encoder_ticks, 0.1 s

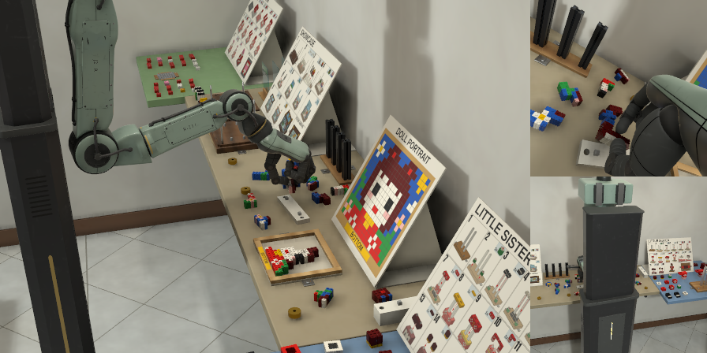R joints -4 -15 119 -12 -68 22, 477 8 56, 2 2 -100, 96 -29 1, 3, tips 22 40 129, 24 69 131, 8 54 76, -13 52 67. Torso joints 708. Base. Camera -58 -1732 940, 23 87 -43, 96 -28 -5
2001,1875,3399,1908,1277,2304,3,22,40,129,24,69,131,8,54,76,-13,52,67,708,0,0,2048

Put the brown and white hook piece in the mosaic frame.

2039,1877,3402,1798,1221,2475,0,23,46,126,25,63,128,8,54,76,-13,52,67,708,0,0,2048
